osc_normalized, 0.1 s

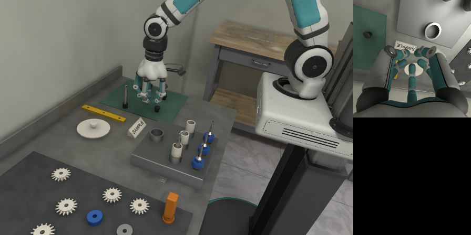R 527 98 172, -1 0 -100, 65 76 -1, 26, tips 0 -21 146, 20 -7 147, 12 17 146, -12 17 146, -20 -6 146. Base. Camera 274 879 638, 15 -82 -54, -95 -27 15

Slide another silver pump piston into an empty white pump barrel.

[0.102, -0.094, -0.013, 0.004, -0.002, 0.008, 0.67, 0.000, 0.000, 0.000, 0.000, 0.000, 0.000, 0.000, 0.000, 0.000, 0.000, 0.000, 0.000, 0.000, 0.000, 0.000, 0.000, 0.000, 0.000]
